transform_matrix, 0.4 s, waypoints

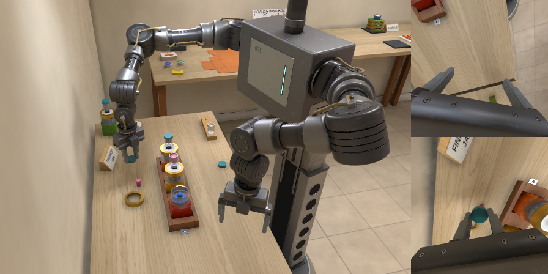R 560 -248 987, 1 0 -100, -97 -23 -1, 36. L 429 311 1093, 0 0 -100, -68 73 0, 110. Base. Camera 858 825 1832, -42 -71 -57, -87 50 1
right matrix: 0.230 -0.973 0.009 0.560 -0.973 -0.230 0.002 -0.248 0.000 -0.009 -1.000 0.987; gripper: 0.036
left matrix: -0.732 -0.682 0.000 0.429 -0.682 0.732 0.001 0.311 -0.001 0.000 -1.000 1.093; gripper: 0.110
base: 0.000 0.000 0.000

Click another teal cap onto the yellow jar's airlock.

right matrix: 0.545 -0.839 0.004 0.475 -0.839 -0.545 0.004 -0.153 -0.001 -0.005 -1.000 1.079; gripper: 0.026
left matrix: -0.731 -0.682 0.001 0.430 -0.682 0.731 0.000 0.311 -0.001 0.000 -1.000 1.093
